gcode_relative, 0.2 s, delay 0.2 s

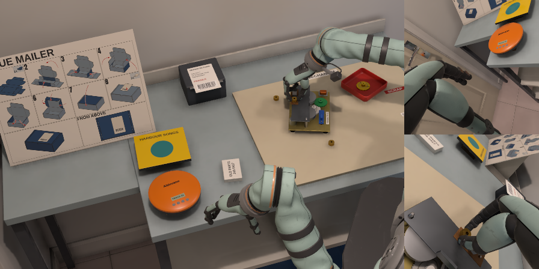R 424 -440 70, -1 0 -100, 92 39 0, 2, tips 13 30 104, 13 52 106, 5 37 58. L 391 103 194, 0 0 -100, -100 0 0, 81, tips 13 10 103, 18 -89 104, 3 -89 105. Base. Camera 84 775 1222, 33 -62 -71, -92 -39 -8

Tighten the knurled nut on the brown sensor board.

T1 G91 G1 X1.0 Y0.0 Z0.1 A-0.2 B-0.2 C-18.4 S0.0
T1 M100 (thumb) -0.7 -1.4 0.9
T1 M100 (middle) 0.0 0.1 -1.4
